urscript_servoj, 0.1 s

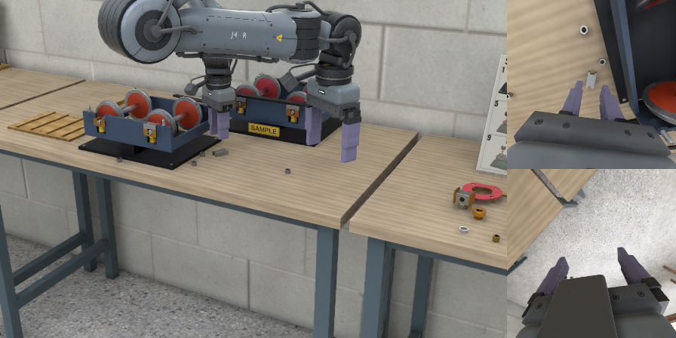R joints -50 1 -1 137 2 -87 -1, 159 -247 210, 0 0 -100, 0 -100 0, 94. L joints 39 57 -104 103 -35 -36 121, 221 291 65, -1 0 -100, 1 100 0, 34. Torso joints 698. Base. Camera -554 -1121 638, 49 78 -39, 85 -53 0
servoj([-0.8731, 0.0109, -0.0122, 2.3912, 0.0397, -1.5167, -0.0200]) # right
rq_move(0) # right
servoj([0.6831, 0.9873, -1.8157, 1.8047, -0.6082, -0.6347, 2.1090]) # left
rq_move(163) # left
set_torso([0.698])
set_base([0.000, 0.000, 0.0000])

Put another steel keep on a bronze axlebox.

servoj([-0.8737, 0.0088, -0.0112, 2.3905, 0.0397, -1.5152, -0.0221]) # right
servoj([0.6809, 0.9756, -1.8280, 1.7836, -0.5854, -0.6289, 2.0990]) # left
set_base([0.000, 0.000, -0.0001])
